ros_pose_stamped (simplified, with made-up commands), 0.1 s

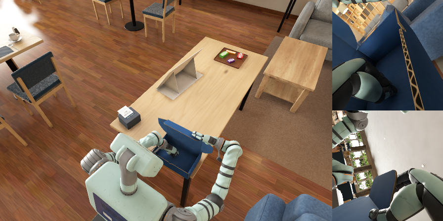R 518 -76 252, 21 84 -50, -44 54 72, 42, tips 17 13 104, 16 67 105, 3 68 105. L 452 24 13, 7 -17 -98, -38 91 -18, 0, tips 10 -40 102, 16 -37 104, 4 -40 103. Base. Camera -91 -295 1195, 54 37 -76, 57 -82 -1
right_pose: {position: {x: 0.5176, y: -0.0760, z: 0.2518}, orientation: {x: -0.150, y: 0.853, z: 0.458, w: 0.202}}
right_gripper: {position: 0.0420}
right_thumb: {thumb_x: 0.0166, thumb_y: 0.0128, thumb_z: 0.1044}
right_index: {index_x: 0.0155, index_y: 0.0671, index_z: 0.1051}
right_middle: {middle_x: 0.0031, middle_y: 0.0677, middle_z: 0.1049}
left_pose: {position: {x: 0.4523, y: 0.0244, z: 0.0131}, orientation: {x: -0.197, y: 0.976, z: -0.089, w: 0.018}}
left_gripper: {position: 0.0000}
left_thumb: {thumb_x: 0.0101, thumb_y: -0.0405, thumb_z: 0.1018}
left_index: {index_x: 0.0157, index_y: -0.0371, index_z: 0.1036}
left_middle: {middle_x: 0.0037, middle_y: -0.0396, middle_z: 0.1034}
base: {forward: 0.0000, left: 0.0000, turn_left: 0.000}

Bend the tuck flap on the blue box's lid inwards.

right_pose: {position: {x: 0.5153, y: -0.0752, z: 0.2481}, orientation: {x: -0.227, y: 0.837, z: 0.439, w: 0.237}}
right_gripper: {position: 0.0468}
right_thumb: {thumb_x: 0.0016, thumb_y: 0.0078, thumb_z: 0.1034}
right_index: {index_x: 0.0179, index_y: 0.0680, index_z: 0.1052}
right_middle: {middle_x: 0.0031, middle_y: 0.0678, middle_z: 0.1049}
left_pose: {position: {x: 0.4534, y: 0.0254, z: 0.0037}, orientation: {x: -0.197, y: 0.976, z: -0.085, w: 0.018}}
left_gripper: {position: 0.0005}
left_thumb: {thumb_x: 0.0144, thumb_y: -0.0502, thumb_z: 0.0977}
left_index: {index_x: 0.0160, index_y: -0.0310, index_z: 0.1007}
left_middle: {middle_x: 0.0043, middle_y: -0.0360, middle_z: 0.1020}
